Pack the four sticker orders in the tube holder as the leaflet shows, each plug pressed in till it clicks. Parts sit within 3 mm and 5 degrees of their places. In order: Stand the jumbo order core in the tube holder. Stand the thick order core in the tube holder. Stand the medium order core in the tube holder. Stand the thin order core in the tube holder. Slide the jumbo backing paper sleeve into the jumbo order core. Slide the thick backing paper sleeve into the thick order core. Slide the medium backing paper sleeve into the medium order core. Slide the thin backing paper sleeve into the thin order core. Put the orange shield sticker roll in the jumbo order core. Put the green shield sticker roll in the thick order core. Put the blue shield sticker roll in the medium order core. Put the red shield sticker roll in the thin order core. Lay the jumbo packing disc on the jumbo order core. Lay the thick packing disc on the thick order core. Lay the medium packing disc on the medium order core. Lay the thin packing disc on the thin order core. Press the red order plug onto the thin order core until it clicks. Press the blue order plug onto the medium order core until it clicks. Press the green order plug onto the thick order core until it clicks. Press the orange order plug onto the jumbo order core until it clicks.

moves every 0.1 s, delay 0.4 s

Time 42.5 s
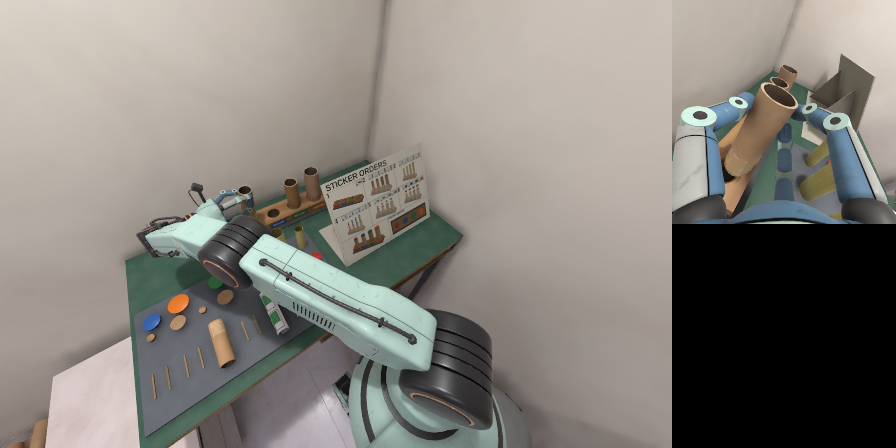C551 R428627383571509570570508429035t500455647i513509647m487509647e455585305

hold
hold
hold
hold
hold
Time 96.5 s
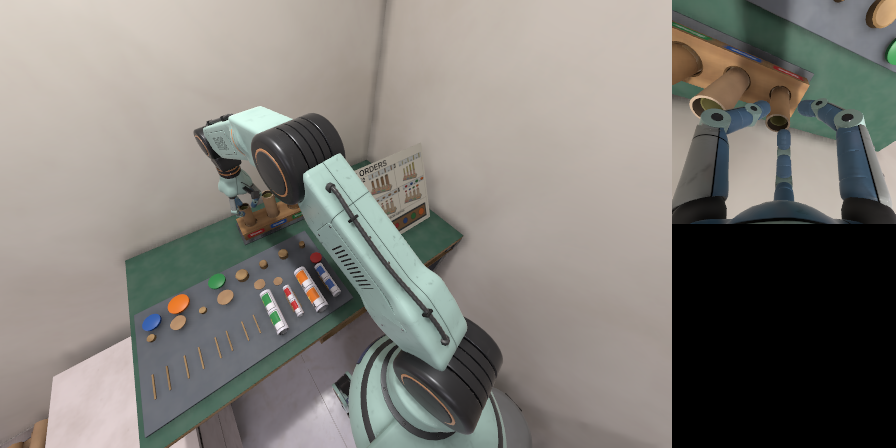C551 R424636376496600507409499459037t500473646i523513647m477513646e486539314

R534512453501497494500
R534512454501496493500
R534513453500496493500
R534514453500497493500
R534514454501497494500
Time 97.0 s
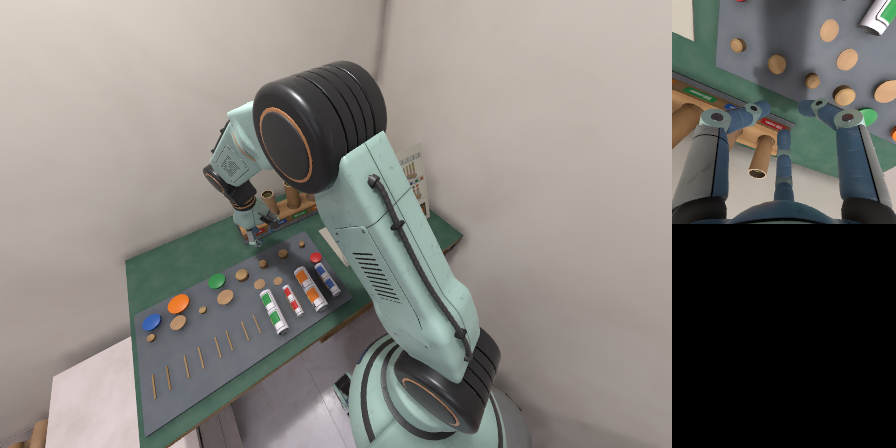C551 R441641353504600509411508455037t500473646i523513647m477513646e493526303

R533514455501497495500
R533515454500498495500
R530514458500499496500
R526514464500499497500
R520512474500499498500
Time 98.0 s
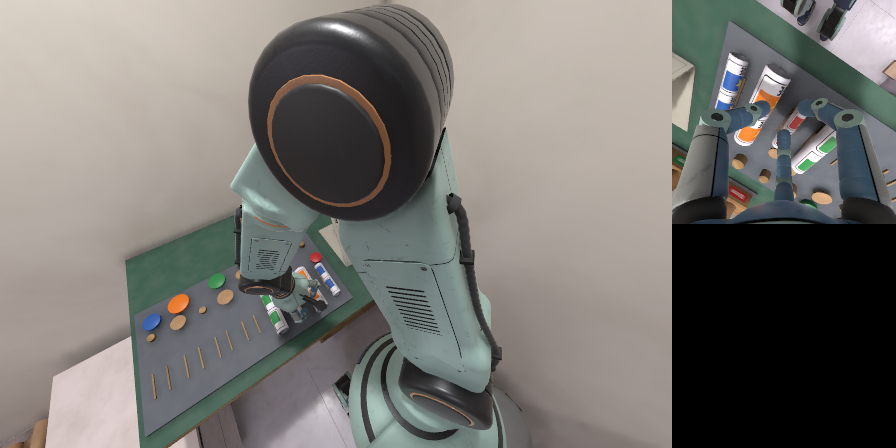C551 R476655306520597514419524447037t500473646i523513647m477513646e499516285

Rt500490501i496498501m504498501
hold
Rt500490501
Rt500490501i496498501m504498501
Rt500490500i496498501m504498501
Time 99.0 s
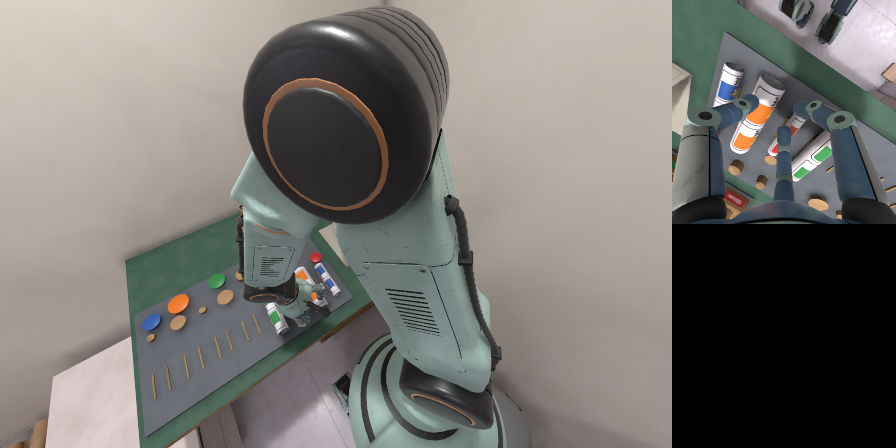C551 R477656305520597513419524447040t500456648i518510649m483510648e499516285

Ri495497499
hold
R501502500
R504508501
R506515502m501500500
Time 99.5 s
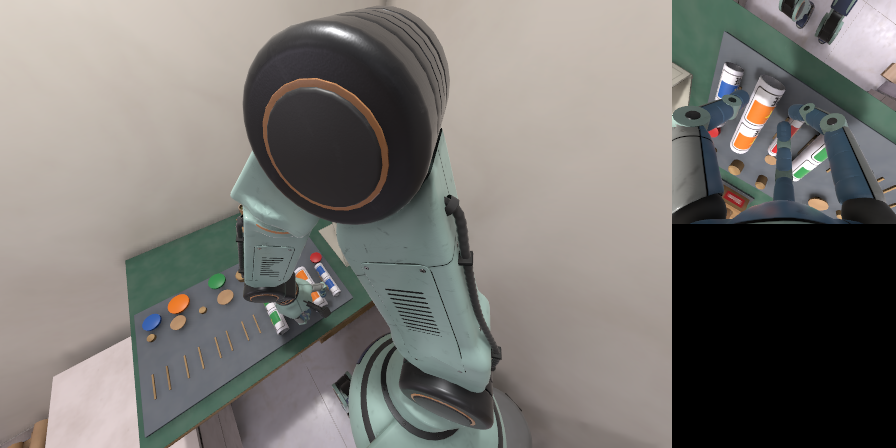C551 R477656305520597513419524447035t500448647i511506647m489506647e499516285

R507518503500499500500
R507518504
R506517504500500500500
R505514503
R503508502
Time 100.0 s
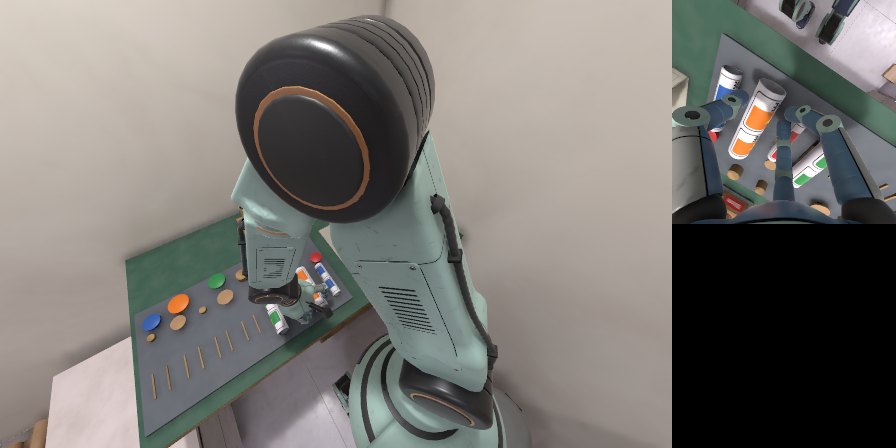C551 R479661305520597513419524446032t500448647i508505647m491505647e495519288

hold
hold
hold
Rt500511500
hold
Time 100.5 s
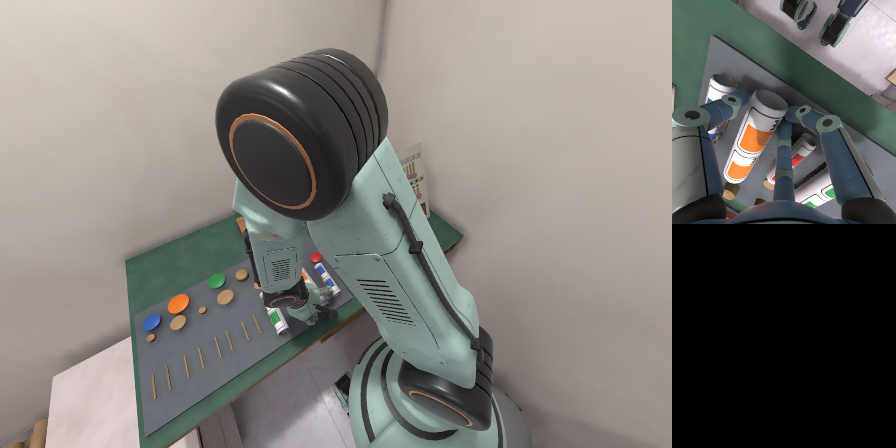C551 R481667307520597513419524446031t500448647i508505647m491505647e491522291

Rt500511500
Rt500512499i501499499m500498499
Rt500514498m500496498
Rt500514498i503497499m501494498
Rt500514497i503494499m501492497
Rt500514497i502493499m502491497
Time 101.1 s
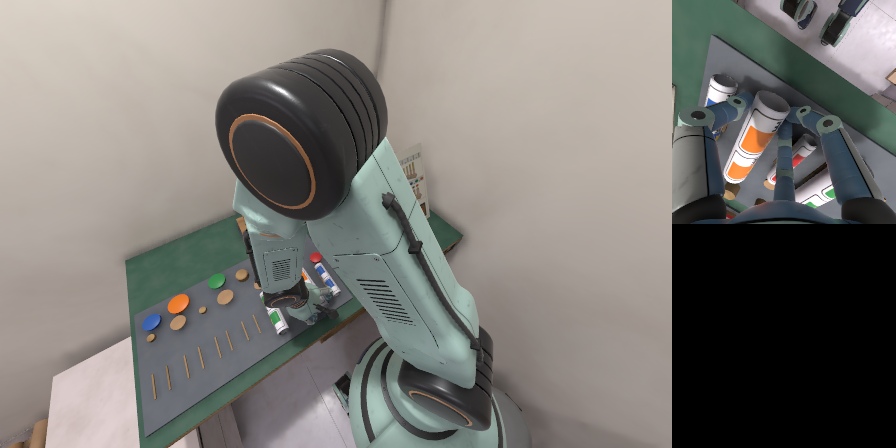C551 R481667307520597513419524446028t500455647i508506647m491507647e491522291

Ri501493499m503490497
hold
hold
R498486503500498498500
R494472507500496495500
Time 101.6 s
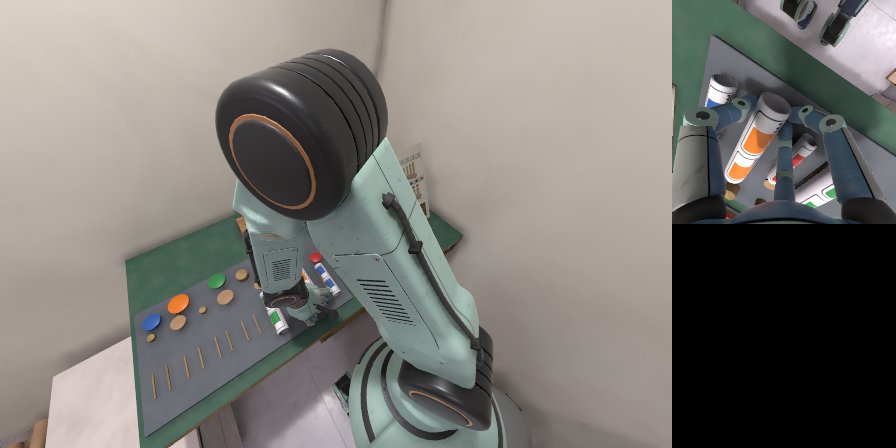C551 R481667307520597513419524446026t500459647i509507646m491507646e491522291

R488462518499493490500
R482458529499489486500
R479458537499486482500
R478459542500484478500
R480462545500482476500
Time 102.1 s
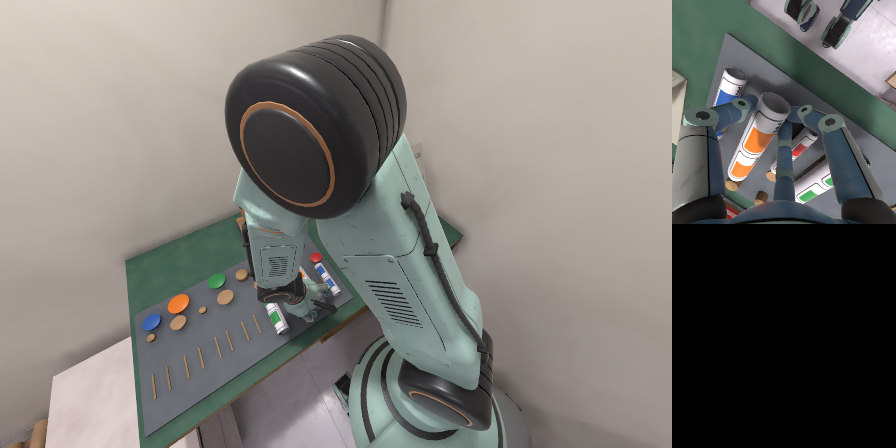C551 R480659309524596514423528443025t500459647i509506646m492506647e496518289

R482464547500480475500
R485466548500479474500
R487466549501478472500
R489467551501478471500
R491468551501477471500
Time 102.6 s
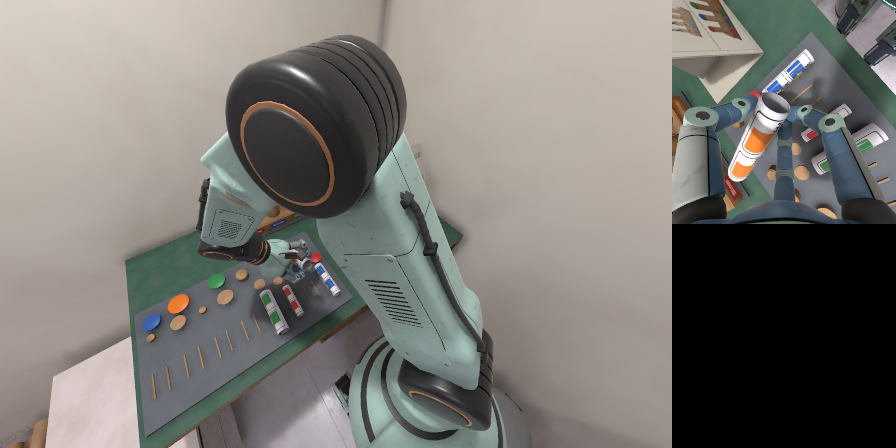C551 R470637331552582523457549424025t500459647i509505646m492506647e490523292

R495469552501477471500
R498469553501477471500
R501471553501477472500
R504471554501478473500
R508472555501479474500
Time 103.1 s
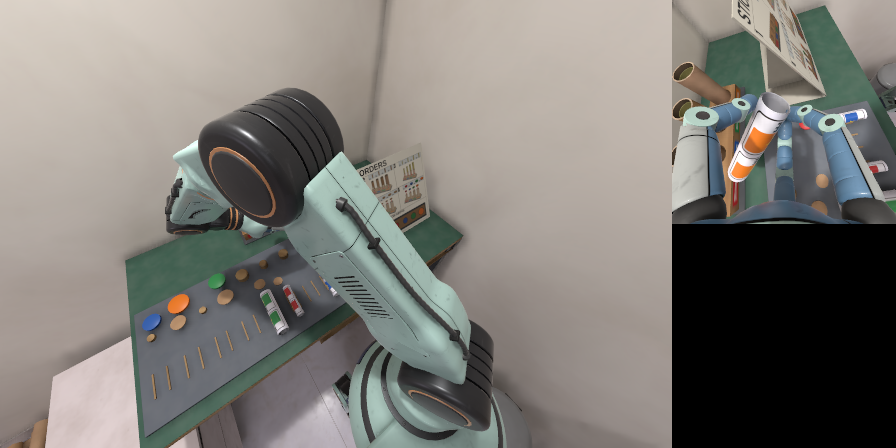C551 R464618359572551548518553417025t500459647i509505646m492506647e480533298

R510474555501480475500
R513476555501481478500
R516479555500483480500
R519485552500486483500
R520493546500489487500
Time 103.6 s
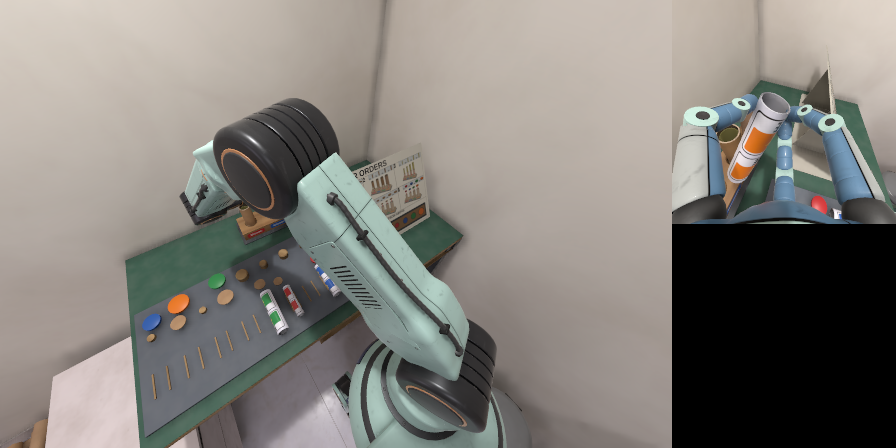C551 R467602389564517575569530434025t500459647i509505646m492506647e483535305

R515502532500493493500
R508508519501496497500
R503508509
hold
hold
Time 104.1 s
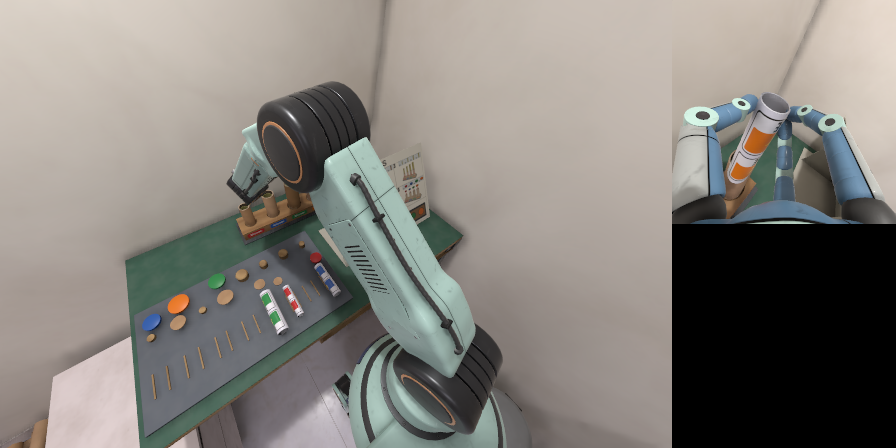C551 R475593415547501588588506453025t500459647i509506646m492506647e491535314

hold
hold
hold
hold
R500503500
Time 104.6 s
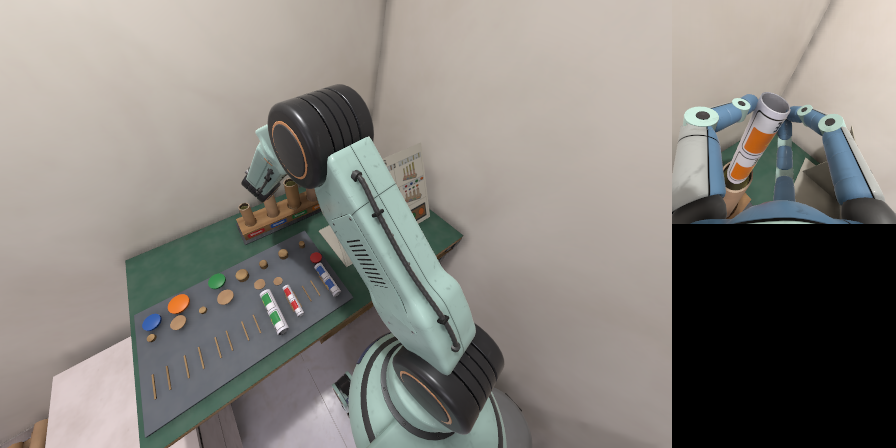C551 R477596419545500589589505455025t500459647i509506646m492506647e491536316

R501505499
R500506500
R500506500
R500507500
R500507500
R500508500
R500512500
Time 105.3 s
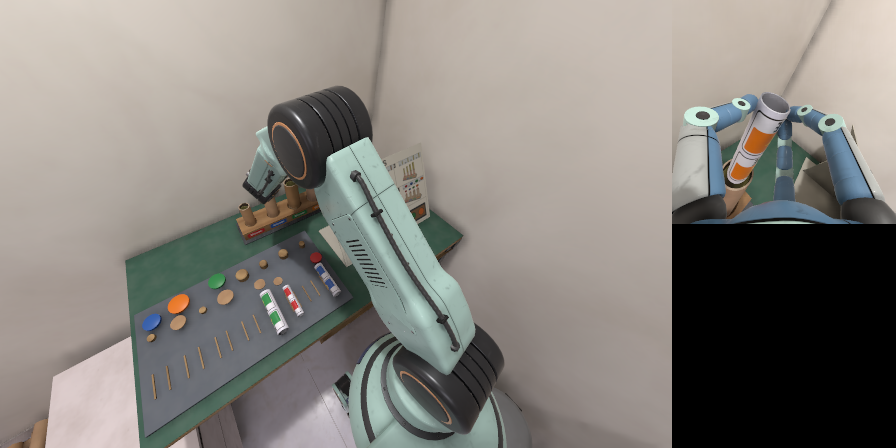C551 R477598419545500589589505455025t500459647i509506646m492506647e491537317

R500523500
R500533500
R499540501
R499543501
R500538500
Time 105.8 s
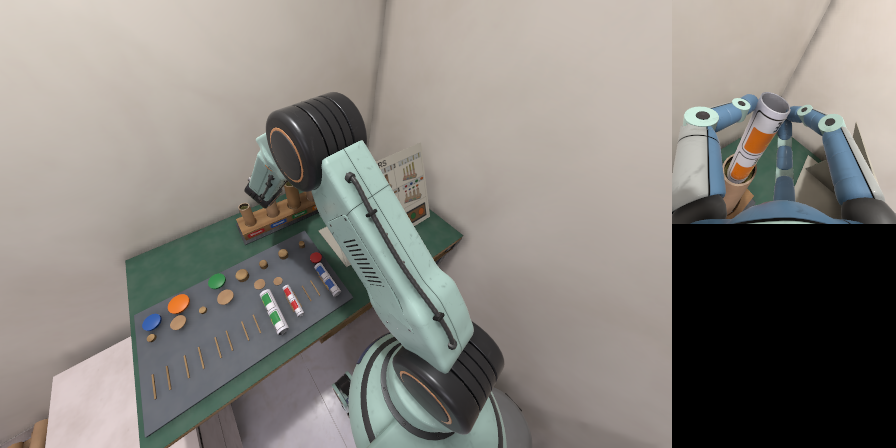C551 R477603419545500589589505455025t500459647i509506646m492506647e488541319

R500529500
R500515500
hold
hold
Rt500489500i504502500m496502500
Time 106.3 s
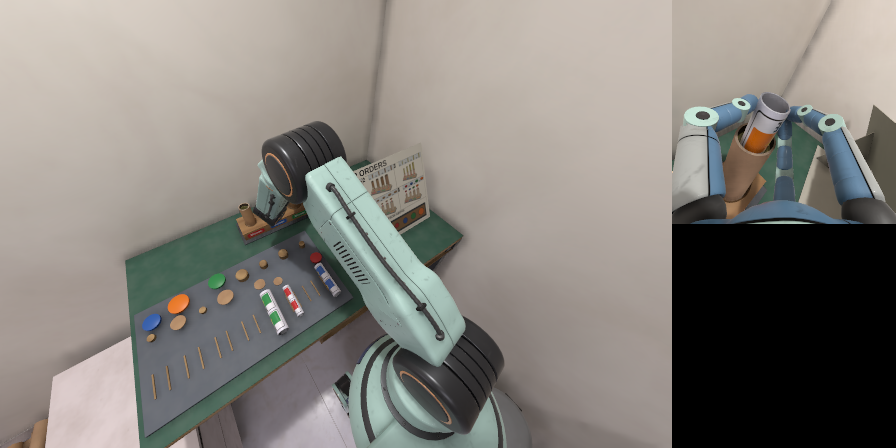C551 R477622419545500589589505455025t500459647i509506646m492506647e484552324

Rt500486501
Rt500486501
Rt500488499i504503500m496502500
R500501500t500497499i502502500m496502500
Rt500501499i501501500
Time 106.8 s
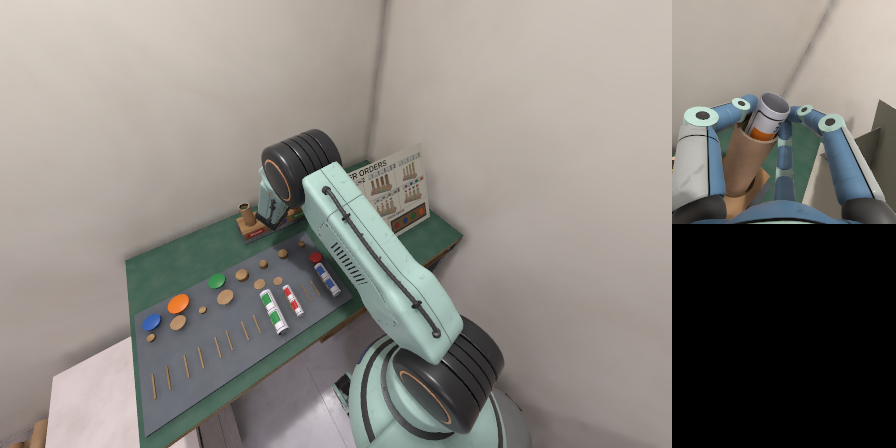C551 R477626419545500589589505455029t500455647i511506646m491506646e483555325

Rt500504500m495501500
R500500500m494501501
Rm493501501
Rt500501500m492500503
Rm495498502
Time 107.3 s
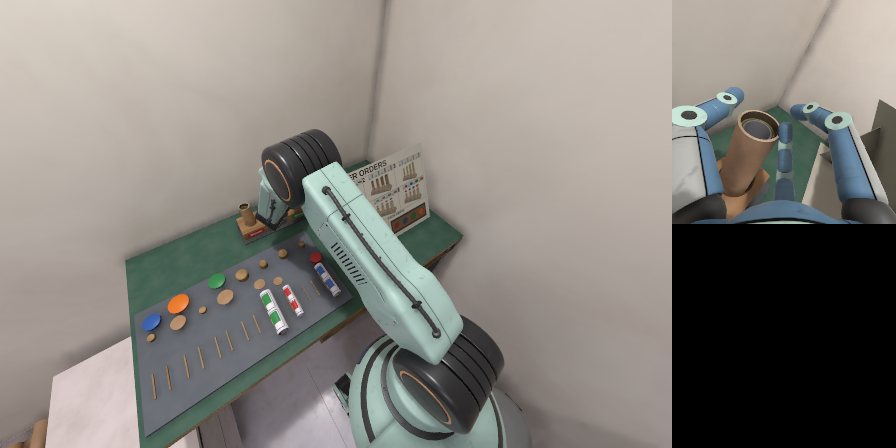C551 R477626419545500589589505455043t500444647i515509646m488509646e482555326

Rm498496501
R500499499m501496501
R497492494500501501500m503497500
R492486486500502503500m505499500
R482491473500505507500m503501499
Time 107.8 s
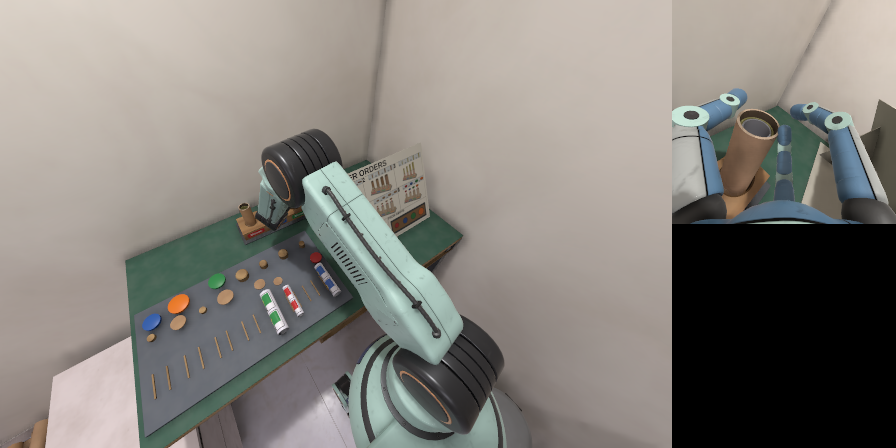C551 R477626419545500589589505455045t500446647i515509646m483510647e482555326

R473501461499510512500m500502499
R468508453499514517500
R469511448499517521500
R472512446499520523500
R474512445499521525500
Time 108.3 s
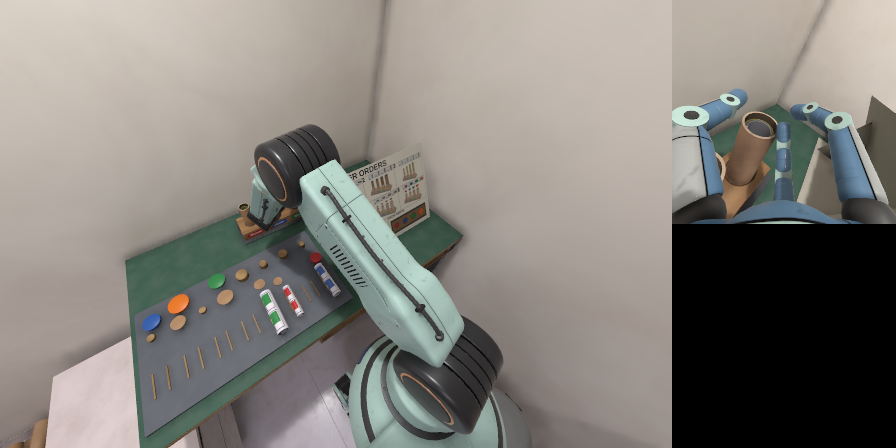C551 R473623412548502588587509452041t500446647i515509646m487507647e480551321

R476513445499522527500
R480514444498524529500
R483514444498525530500
R486513445498524529500
R489514444498524529500
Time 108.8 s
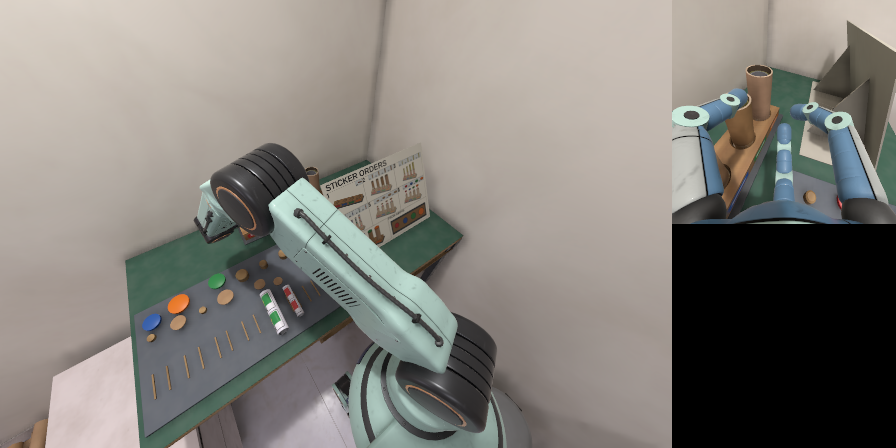C551 R457629381569529566554540426042t500446647i515508646m486509646e469552306

R491515443498525530500
R494515442498525530500
R497515442498524529500
R500516441498523528500
R502517441498522526500
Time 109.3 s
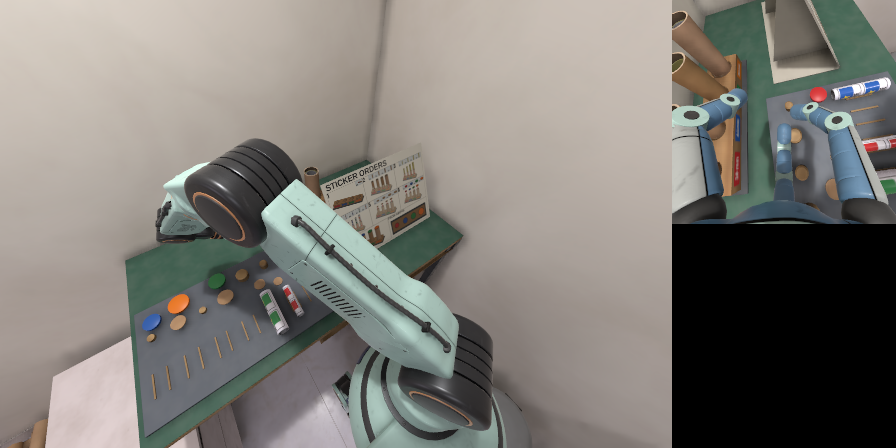C551 R449638350565568535491552415042t500446647i515509646m486509646e472541298

R505517440498520524500
R508517441498518522500
R510517445498515519500
R511516452498512514500
R510513464498507508500
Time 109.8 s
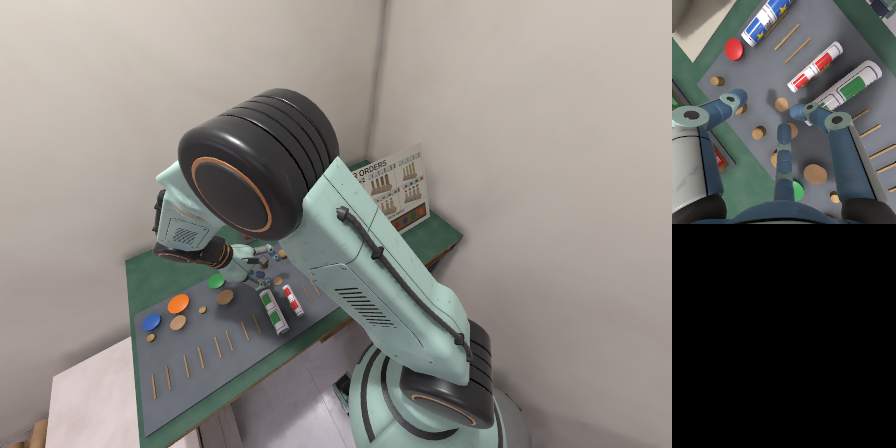C551 R447648317533593513436533430042t500446647i515508646m486509646e485525288

R507510478
R503506489499501501500
hold
hold
hold
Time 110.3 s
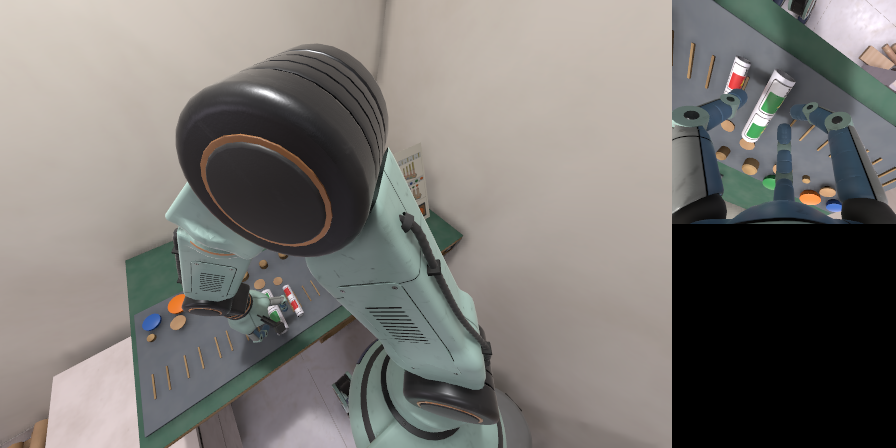C551 R451655292511599508418513445042t500446647i515509646m486509646e490519281

Rt500507500i496498500m503498500
hold
Rm503498500
Ri496498500m503498500
Ri497498500m504498500
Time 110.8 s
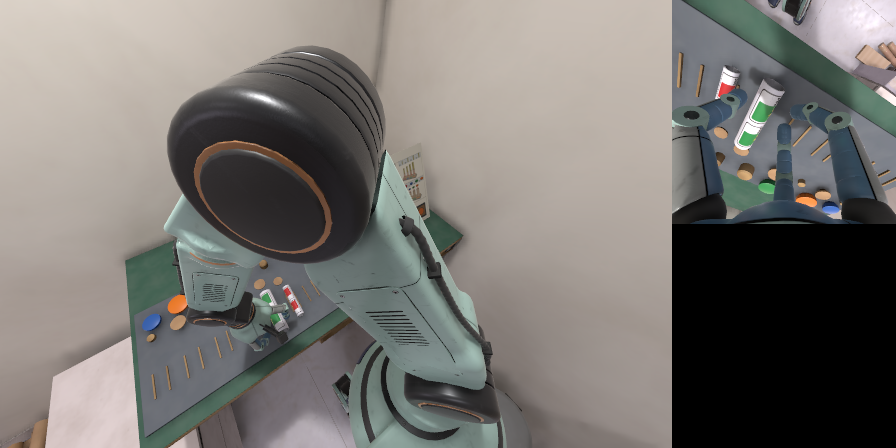C551 R452656291510599507417512445042t500446647i515508646m486509646e490519280

Rm503498500
hold
hold
hold
R504512501
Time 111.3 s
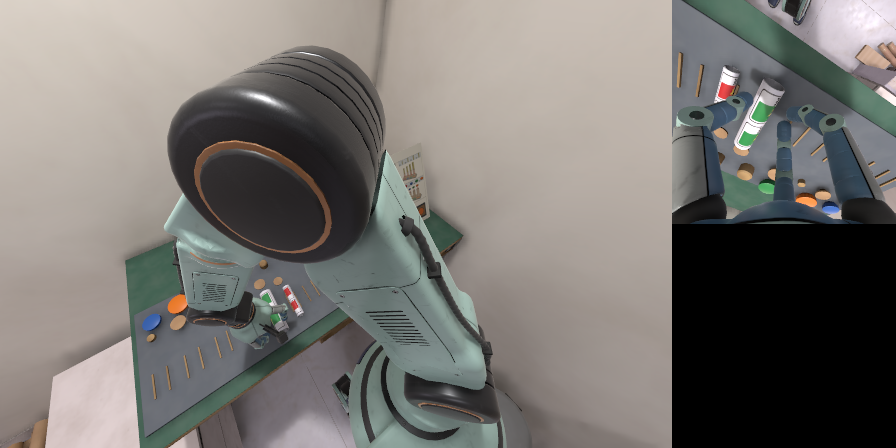C551 R452656291510599507417512445030t500453647i509506647m490506647e490519280

R508524503500499500500
R507526504
R505521504
R503512502
R501504500
hold
